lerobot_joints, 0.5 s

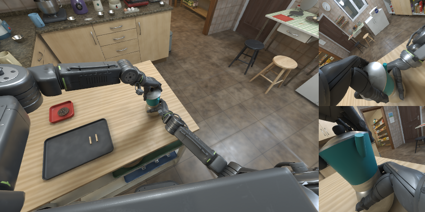R joints 6 15 -34 95 -24 -27 116, 545 -37 40, 51 75 -42, 83 -56 2, 77, tips 15 -10 103, 18 77 106, 5 83 106, -9 85 103, -23 79 90. L joints 89 21 -108 87 89 -35 2, 538 -39 142, 0 0 -100, -43 90 0, 81, tips 18 7 104, 16 -90 104, 2 -83 106, -10 -80 102, -23 -81 89. Torso joints 859. Base. Camera 123 -11 620, 58 -9 -81, -15 -99 0
{"right_j1.pos": 5.9, "right_j2.pos": 15.2, "right_j3.pos": -33.9, "right_j4.pos": 95.0, "right_j5.pos": -24.2, "right_j6.pos": -27.0, "right_j7.pos": 116.3, "right_grip.pos": 96, "right_thumb_x.pos": 15.3, "right_thumb_y.pos": -9.9, "right_thumb_z.pos": 103.4, "right_index_x.pos": 18.1, "right_index_y.pos": 76.9, "right_index_z.pos": 105.6, "right_middle_x.pos": 4.5, "right_middle_y.pos": 82.6, "right_middle_z.pos": 106.0, "right_ring_x.pos": -9.3, "right_ring_y.pos": 85.1, "right_ring_z.pos": 103.1, "right_little_x.pos": -22.6, "right_little_y.pos": 79.4, "right_little_z.pos": 89.7, "left_j1.pos": 89.4, "left_j2.pos": 21.0, "left_j3.pos": -107.5, "left_j4.pos": 86.7, "left_j5.pos": 89.1, "left_j6.pos": -35.4, "left_j7.pos": 2.3, "left_grip.pos": 100, "left_thumb_x.pos": 18.3, "left_thumb_y.pos": 7.3, "left_thumb_z.pos": 103.6, "left_index_x.pos": 15.7, "left_index_y.pos": -90.3, "left_index_z.pos": 103.5, "left_middle_x.pos": 1.6, "left_middle_y.pos": -82.6, "left_middle_z.pos": 105.6, "left_ring_x.pos": -10.4, "left_ring_y.pos": -79.8, "left_ring_z.pos": 102.1, "left_little_x.pos": -23.2, "left_little_y.pos": -81.3, "left_little_z.pos": 89.2, "t1.pos": 859.5, "forward.pos": 0.0, "left.pos": 0.0, "turn_left.pos": 0.0}

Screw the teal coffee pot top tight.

{"right_j1.pos": 5.7, "right_j2.pos": 14.8, "right_j3.pos": -33.6, "right_j4.pos": 94.3, "right_j5.pos": -24.6, "right_j6.pos": -26.4, "right_j7.pos": 116.3, "right_grip.pos": 76, "right_thumb_x.pos": 8.8, "right_thumb_y.pos": 25.3, "right_thumb_z.pos": 105.5, "right_index_x.pos": 16.5, "right_index_y.pos": 51.8, "right_index_z.pos": 103.5, "right_middle_x.pos": 3.6, "right_middle_y.pos": 68.0, "right_middle_z.pos": 105.2, "right_ring_x.pos": -8.5, "right_ring_y.pos": 81.6, "right_ring_z.pos": 103.5, "right_little_x.pos": -19.8, "right_little_y.pos": 72.1, "right_little_z.pos": 91.8, "left_j1.pos": 89.4, "left_j2.pos": 20.6, "left_j3.pos": -108.2, "left_j4.pos": 86.0, "left_j5.pos": 90.4, "left_j6.pos": -34.8, "left_j7.pos": 0.8, "left_grip.pos": 82, "left_thumb_x.pos": -2.6, "left_thumb_y.pos": -23.0, "left_thumb_z.pos": 101.6, "left_index_x.pos": 18.5, "left_index_y.pos": -65.8, "left_index_z.pos": 108.4, "left_middle_x.pos": 5.2, "left_middle_y.pos": -67.7, "left_middle_z.pos": 104.6, "left_ring_x.pos": -8.9, "left_ring_y.pos": -75.9, "left_ring_z.pos": 102.5, "left_little_x.pos": -23.2, "left_little_y.pos": -81.9, "left_little_z.pos": 89.4, "t1.pos": 862.4, "forward.pos": 0.0, "left.pos": 0.0, "turn_left.pos": 0.0}
